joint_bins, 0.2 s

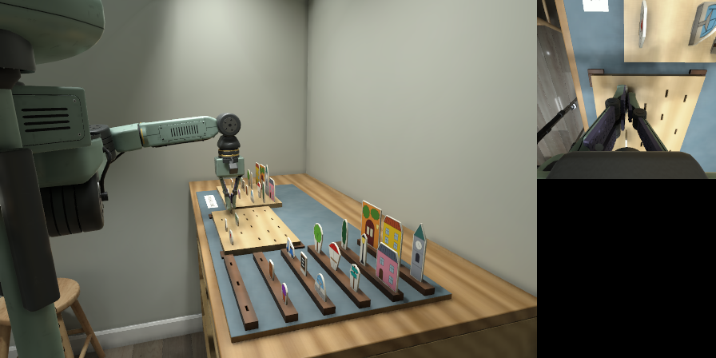R joints -55 97 84 97 82 95 92, 747 54 59, 0 0 -100, 71 -70 0, 2. Torso joints 618. Base. Camera -54 -545 369, 84 49 -23, 50 -87 -1

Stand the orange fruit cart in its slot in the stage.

128 128 129 128 128 128 128 0 128 128 128 128
